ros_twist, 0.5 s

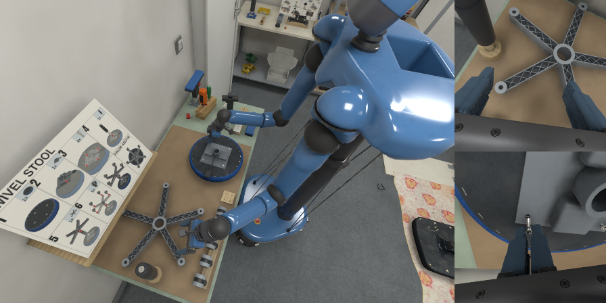R 518 -82 109, 33 11 -94, -29 96 1, 9. L 470 513 225, 63 13 -77, 21 -98 0, 94. Base. Camera 310 678 1129, 7 -57 -82, -97 -22 7

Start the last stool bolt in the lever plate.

right_twist: {linear: {x: -0.002, y: -0.002, z: -0.016}, angular: {x: -0.05, y: -0.06, z: 0.00}}
right_gripper: {position: 0.000}
left_twist: {linear: {x: 0.000, y: 0.000, z: 0.000}, angular: {x: 0.00, y: 0.00, z: 0.00}}
left_gripper: {position: 0.094}
cmd_vel: {linear: {x: 0.000, y: 0.000}, angular: {z: 0.000}}
